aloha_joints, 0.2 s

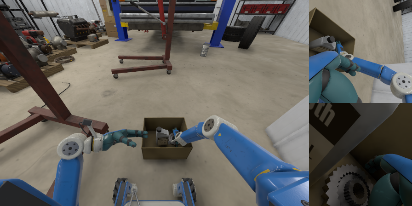R joints 65 19 -137 54 -164 27 -45, 599 -182 29, 2 -6 -100, 100 1 2, 96, tips 15 -27 114, 22 121 115, 4 122 116. L joints -10 10 5 142 79 -87 83, 340 58 499, -23 -97 12, -72 25 64, 96, tips 15 12 123, 21 -106 124, 4 -106 125. Torso joints 74. Base. Head 0 42. Camera 136 0 872, 74 0 -67, 0 -100 0
[-0.173, 0.182, 0.079, 2.477, 1.386, -1.521, 1.455, 1.00, 0.015, 0.012, 0.123, 0.021, -0.106, 0.124, 0.004, -0.106, 0.125, 1.126, 0.334, -2.398, 0.936, -2.863, 0.467, -0.782, 1.00, 0.015, -0.027, 0.114, 0.022, 0.121, 0.115, 0.004, 0.122, 0.116, 0.074, 0.000, 0.000, 0.000, 0.000, 0.733]

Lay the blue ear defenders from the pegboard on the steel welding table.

[-0.171, 0.182, 0.080, 2.478, 1.386, -1.522, 1.459, 1.00, 0.015, 0.012, 0.123, 0.021, -0.106, 0.124, 0.004, -0.106, 0.125, 1.165, 0.488, -2.219, 1.142, -2.852, 0.563, -0.975, 1.00, 0.015, -0.028, 0.114, 0.022, 0.120, 0.115, 0.004, 0.122, 0.115, 0.074, 0.000, 0.000, 0.000, 0.000, 0.733]
